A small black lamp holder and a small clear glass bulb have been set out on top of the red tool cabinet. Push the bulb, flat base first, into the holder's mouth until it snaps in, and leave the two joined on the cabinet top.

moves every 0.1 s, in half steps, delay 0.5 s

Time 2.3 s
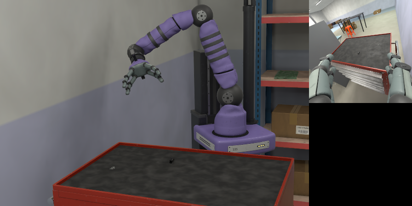C513 R484583713512539409405531500126t518426647i518574647m482574647r482426647e551521763

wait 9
R502502497
R508510479505496508500t500506500i500494500m500494500r500506500
R515520457510492518500t500512500i500489500m500489500r500511500
R525530433515486533500t500511500i500489500m500489500r500511500
R534538420518478547500t500509499i500490499m500490499r500510499
R538540416521468558500t500506500i500489500m500489500r500511500
R536538419522460563500t500505500i500489500m500489500r500511500
R534536427521452565500t500505500i500488500m500488500r500512500
R534534434519446564500t500507500i500489497m500489497r500511497
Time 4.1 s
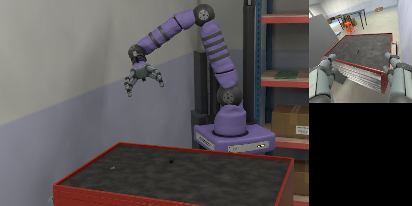C513 R487586707512544411402522497113t518435647i518565647m482565647r482435647e552521762

R533534440519442564500t500508500i500489492m500489492r500511492
R530534444519438564500t500508500i500487486m500487486r500513486
R526534448518434558500t500509497i500488487m500488487r500512487
R524534449519430557500t500509493i500489492m500489492r500511492
R522532453519426552500t500509490i500490497m500490497r500510497
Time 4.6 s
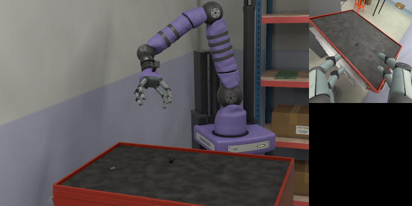C513 R496598685511567426413471461086t518446647i518548647m482548647r482452647e560518754

R520530456520424548500t500511487i500494499m500494499r500506499e468510483
R516532456520422543500t500510491i500495500m500495500r500505500
R512532458522422540500t500508495i500496500m500496500r500504500
R514534455523420535500t500506499
R512536454525420532500t500505500
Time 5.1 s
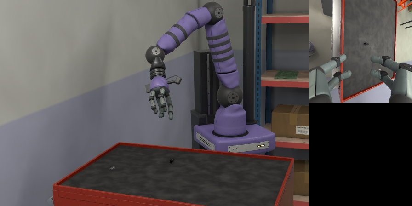C513 R504608671508584447479449417052t518461642i518528631m482528631r482472631e560519749

R509538451526420526500t500504500
R509540447530422521500t500504498i500496498m500496498r500504498
R508542449529434514500t500502500i500499500m500499500r500501500
R507544455527448510500t500502499i500497499m500497499r500503499
R506536468517470506500t500501501i500502501m500502501r500498501
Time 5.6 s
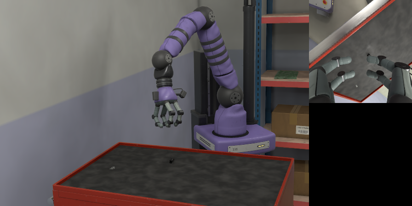C513 R508617659505596471560474424031t518474631i518521631m482521631r482479631e549523741

R504526482508486503500
R503514492
hold
R501500498500500500500
hold
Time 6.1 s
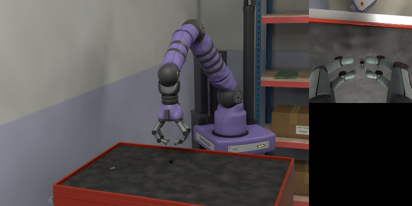C513 R510629646501600499596499471023t518479630i518518630m482518630r482482630e536534722

R500500500
hold
hold
R498508499
R498516496
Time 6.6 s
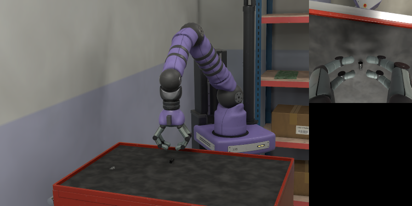C513 R510632645500600501597500474025t518479631i518520631m482520631r482480631e535537717

R499524494500502500500
R498526496
R498528499
R500526500
R500526500
R500524500
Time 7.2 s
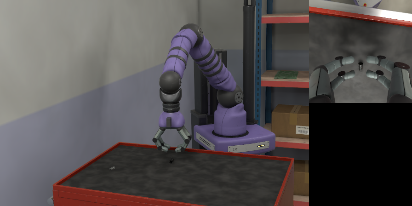C513 R510634644500600501597500474025t518479631i518520631m482520631r482480631e534538716

R500516500
R500508500
hold
hold
hold
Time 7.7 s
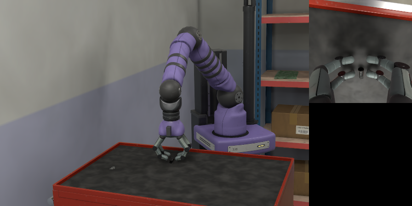C513 R510642644500600501596500473025t518479631i518520631m482520631r482480631e532541714

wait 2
R500504500m500500501
R500500500t500503500i500497500m500498500r500502500
Rt500505500i500495500m500495500r500505500
hold
Rt500503500i500495500m500496500r500504500
Rt500502500i500495500m500496500r500504500
Rt500503500i500495500m500496500r500504500
Rt500503500i500495500m500496500r500504500
Rt500504500i500495500m500501500r500499500
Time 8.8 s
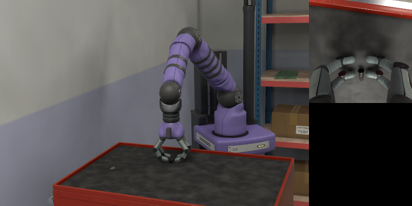C513 R509643644500600501596500473020t518482630i518518630m482519630r482482630e532541713

Rt500504500i500495500m500501500r500499500
Rt500504500i500495500
Rt500504500i500496500
Rt500504500
Rt500504500
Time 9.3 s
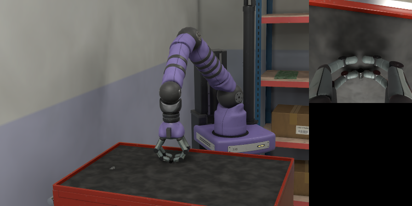C513 R509642644500600501596500473008t518487630i518511630m482514630r482487630e532541713

Rt500500499i500497498m500498499r500502499
Rt500501498i500494497m500495498r500505498
Rt500503496i500491494m500492496r500508496
Rt500504497i500492495m500492496
R500494500
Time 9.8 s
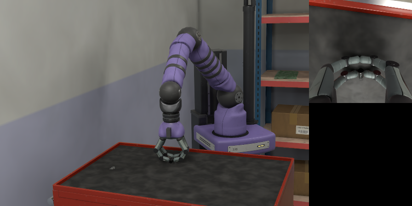C513 R509642644500600501596500473000t518493631i518506631m482515630r482486630e532541713

R502486501
R502480501
R500478500
R498484499
R500490500
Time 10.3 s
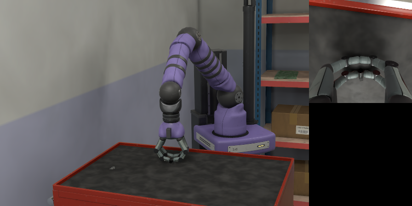C513 R509643644500600501596500473000t518493630i518504630m482513630r482487629e532541713

R500494500t500502498i500495497m500496498r500504498
Rt500500499i500499499m500499500r500501500
R500500500
hold
Rt500501500m500498499r500502499
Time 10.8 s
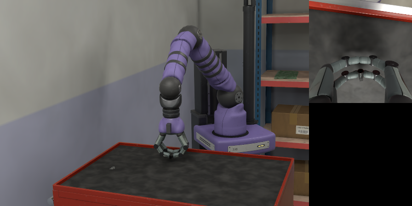C513 R510638644500600501596500474000t518493630i518504630m482513630r482487629e533540715

hold
R500490500e494490501
R500472500e494474501
R499462502e497462501
R500462500e500462500
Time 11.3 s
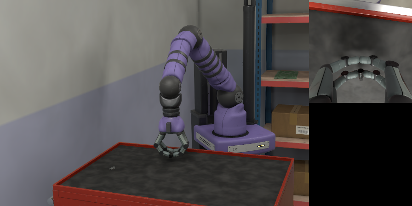C513 R510638644500600501596500473000t518491630i518505630m482514630r482487630e533540715

R500472500e500472500
Re500488500
hold
Rt500502499i500498499
hold
